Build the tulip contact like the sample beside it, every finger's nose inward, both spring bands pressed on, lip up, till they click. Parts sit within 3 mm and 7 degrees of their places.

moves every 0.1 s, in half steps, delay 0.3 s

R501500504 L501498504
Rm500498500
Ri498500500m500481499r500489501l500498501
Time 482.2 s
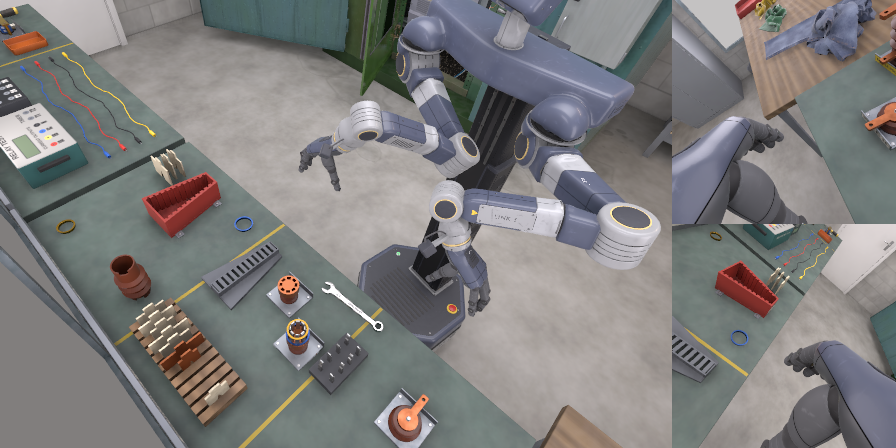C551 R502689436501600490423507563096t515488623i521606624m504606625r487607622l472604602e589672445 L579701360489599498424493564096t515512623i521394624m504394625r487393622l472396602e634635355

Ri496500500m500456485r500458494l502476507
Ri495500500m502445462r502437467l506446496
Rm502459456r503450448l507439468
Ri498500500m502483469l505462455
Rl501489465
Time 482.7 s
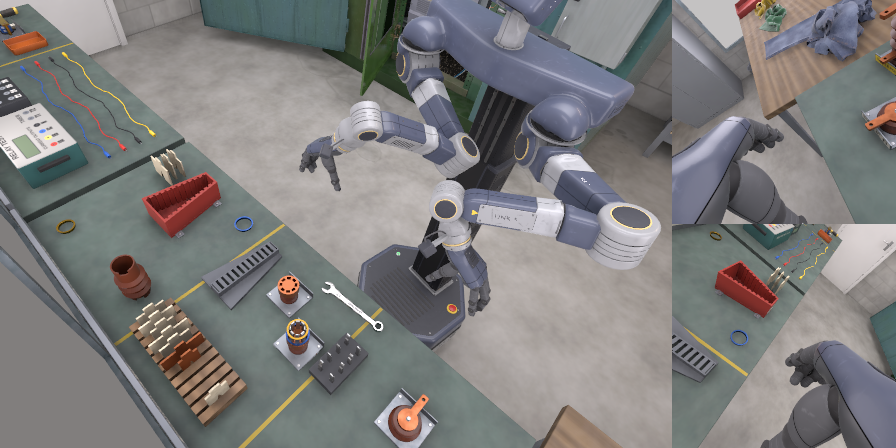C551 R502689437501600490423507563080t515488623i517606624m504561609r488562613l474576609e589672445 L579701360489599498424493564096t515512623i521394624m504394625r487393622l472396602e634635355

Rm500499494l500500486
Rm500500496r500500495l501500495
Rl501501496 Le499514498
Rr500501497l500501497 Le499532496
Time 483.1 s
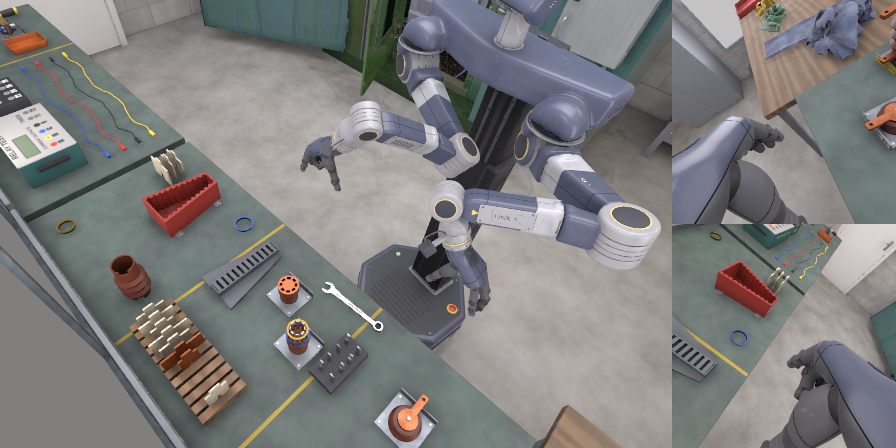C551 R502689436501600490423507563072t515488623i515605624m506544578r490540571l478538564e589672445 L579701360489599498424493564096t515512623i521394624m504394625r487393622l472396602e634635355

Le502548493
R501498502
hold
hold
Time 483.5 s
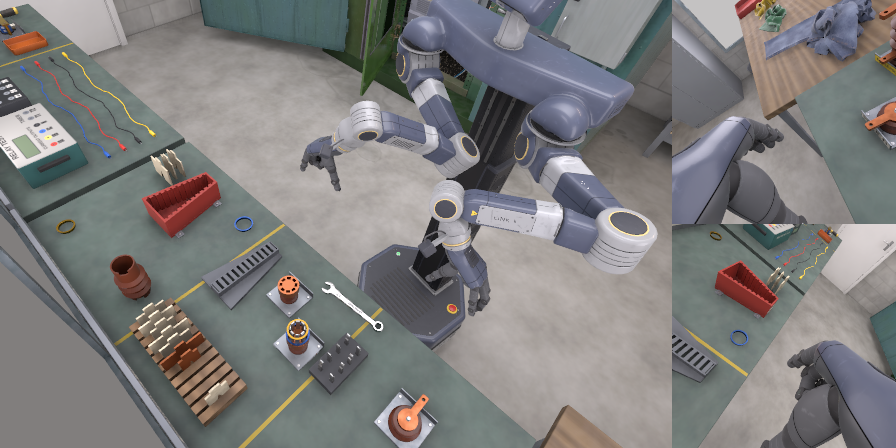C551 R502689437501600490423507563072t515488623i515605624m506544575r490540566l479539560e589672445 L579701360489599498424493565096t515512623i521394624m504394625r487393622l472396602e634638354

hold
B500500502
B501501510
B503504523
B505506538
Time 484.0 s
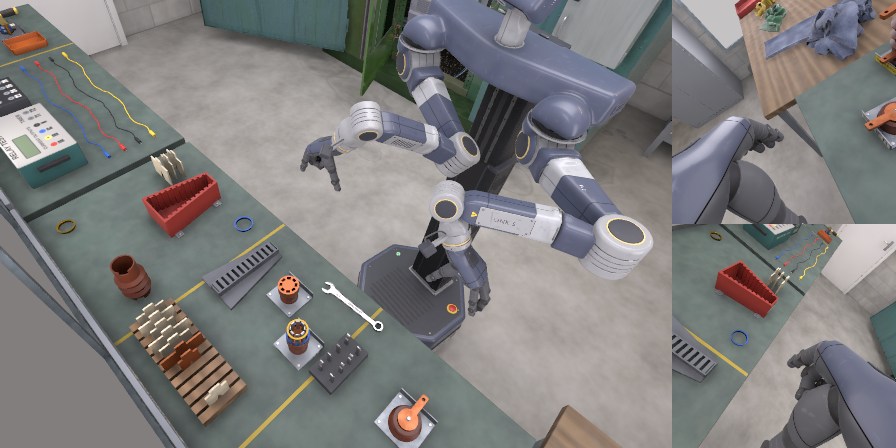C551 R502689436501600490423507563072t515488623i515605624m506544575r490540566l479539560e589672445 L579701360489599498424493565096t515512623i521394624m504394625r487393622l472396602e635642354

B506508551
B506509561
B507510568
B508511572
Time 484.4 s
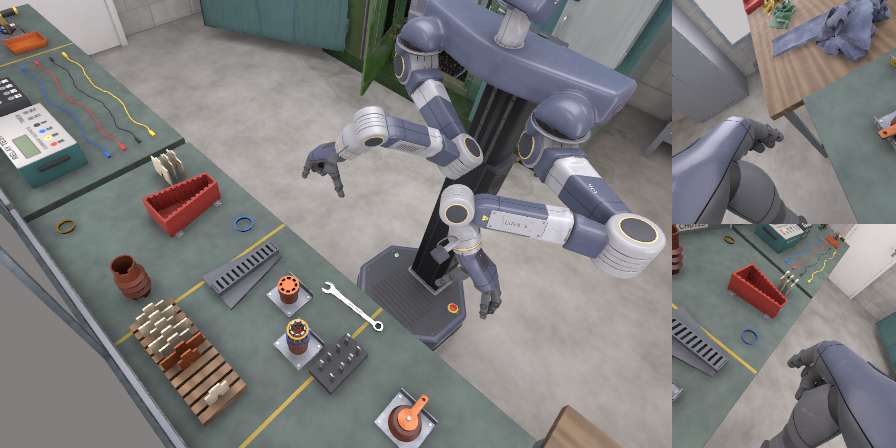C551 R506689425502600490418507556072t515488623i515606624m506544575r490540566l479539560e593672440 L589701355489599497419493558096t515512623i521394624m504394625r487393622l472396602e648642353

B508511572
B507510569
B506509563
B506508554
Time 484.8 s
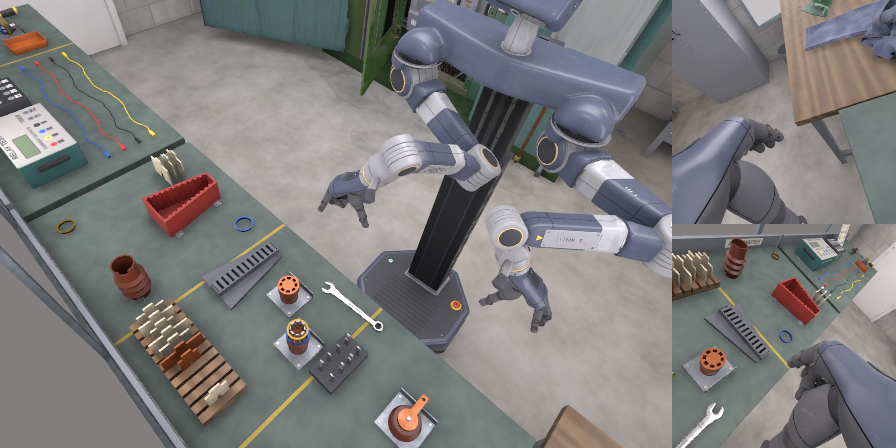C551 R521688398504600491408507538072t515488623i515606624m506544575r490540566l479539560e603672430 L617701346490599495408493540096t515512623i521394624m504394625r487393622l472396602e675642358

B505506543
B503504529
B501502514
hold
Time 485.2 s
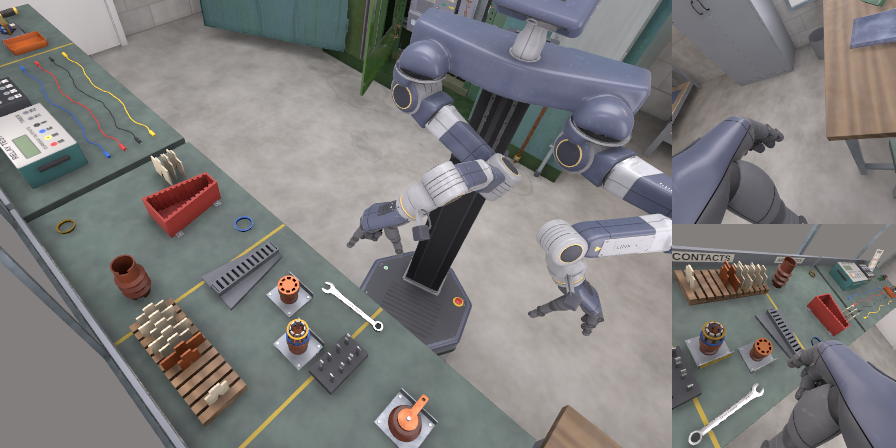C551 R538688377505600492402507521072t515488623i515606624m506544575r490540566l479539560e612672425 L642701344491599493403493522096t515512623i521394624m504394625r487393622l472396602e695642365

hold
hold
hold
hold
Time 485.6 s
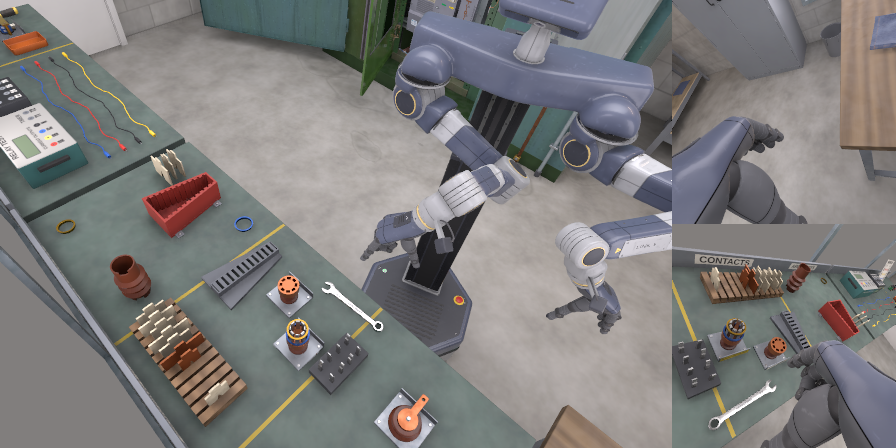C551 R542689373505600492402507517072t515488623i515606624m506544575r490540566l479539560e614672424 L647701344491599493402493519096t515512623i521394624m504394625r487393622l472396602e698642367

R496512493501490502500t500505501i500495501
R487526481501480504500t500512501i500489501
R479544466502466506500t500512501i500487501
R472558451500452508500t500513500i500487500
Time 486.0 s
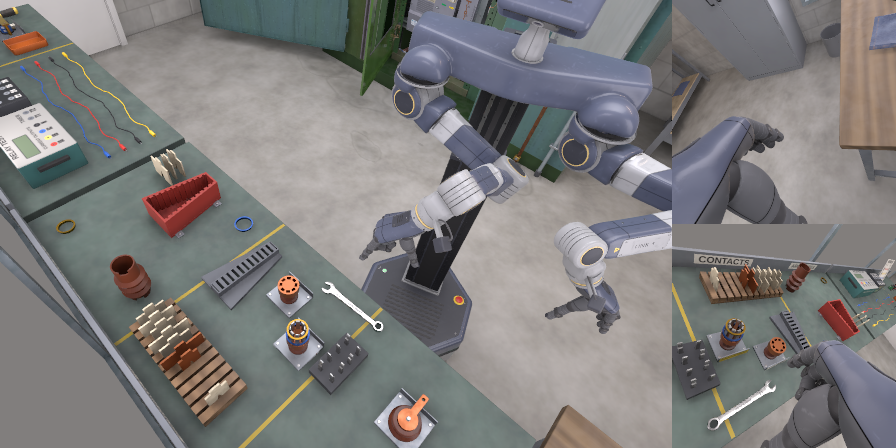C551 R542689373505600492402507516072t515488623i515605624m506544575r490540566l479539560e613672424 L647701344491599493402493519096t515512623i521394624m504394625r487393622l472396602e698642367

R470570442501444510500t500512500i500487500
R469576438501442510500t500513500i500487500e473540501
R470572442501444510500t500513500i500487500e473534499
R474564449501448510500t500511500i500488500e470532498
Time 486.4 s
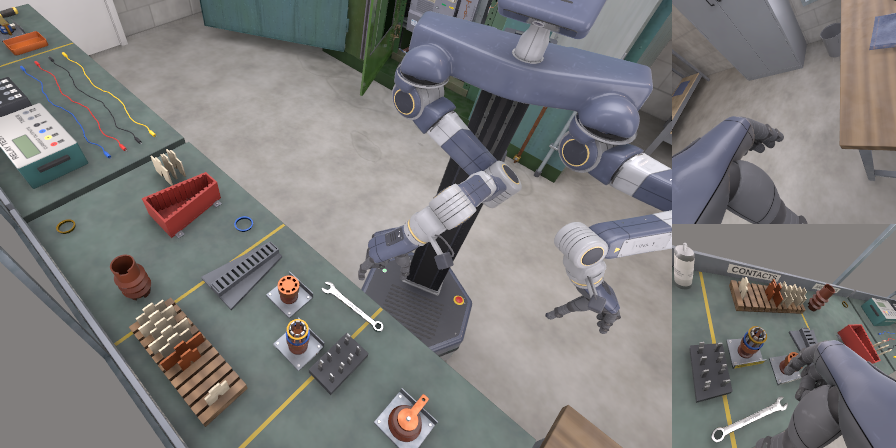C551 R537700364502600495401502487048t515503624i516589625m506544575r490540566l479539560e609680425 L646701344491599493402493519096t515512623i521394624m504394625r487393622l472396602e698642367

R476552459500458508500t500509500i500488500
R481542468500466506500t500509500i500489500
R486530477499476504500t500509500i500490500
R490520486499484502500t500510500i500495500
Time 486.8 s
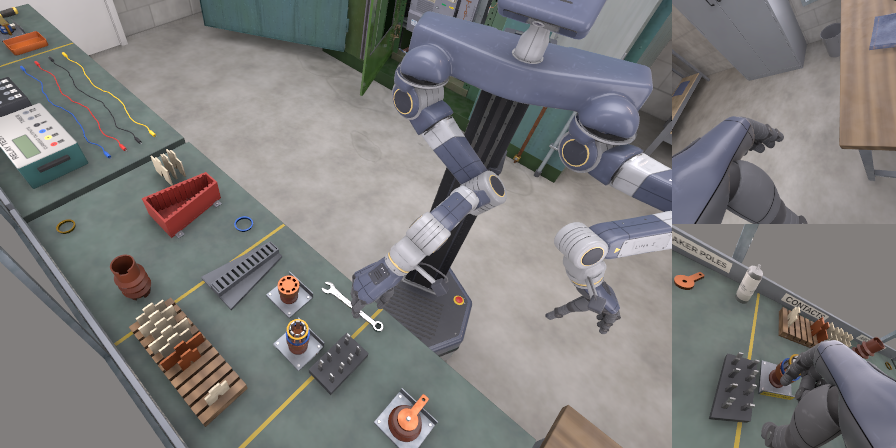C551 R531713353497600497412496453027t515517624i516574625m506544575r490540566l479539560e605685424 L646701344491599493402493519096t515512623i521394624m504394625r487393622l472396602e698642367

R496508493498492501500t500504499i500495499
R498502501t502520493i504478492m500500498r500500498l500501498
Rt500502500i500499500m500500499r500500499l501500500
Rt501516495i501487495m500500498r500500498l501500499
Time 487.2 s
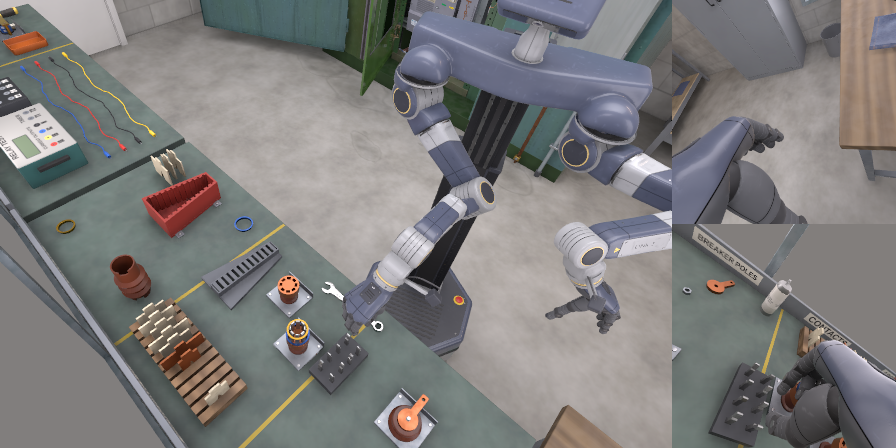C551 R528721346495600496423493436009t515529625i516562625m506544575r490540566l479539560e600689423 L646701344491599493402493519096t515512623i521394624m504394625r487393622l472396602e698642367

Rt499494503i497510503m500500501r500500501l500500501
Rt499495502l500500501
R499498504
Rt500497501
